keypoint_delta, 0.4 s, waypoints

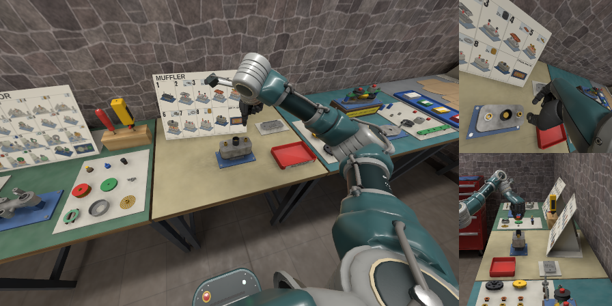R 59 344 466, 0 100 0, 24 0 97, 11, tips 15 28 125, 16 64 126, 6 43 75, -10 40 66, -21 39 59. Base. Head -16 49. Camera 548, 0 75 66, 100 0 0

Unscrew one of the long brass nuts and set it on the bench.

R509597500501501506500500497t500500500i500500500m500499499r500500500l500500500 B500500500 E500500
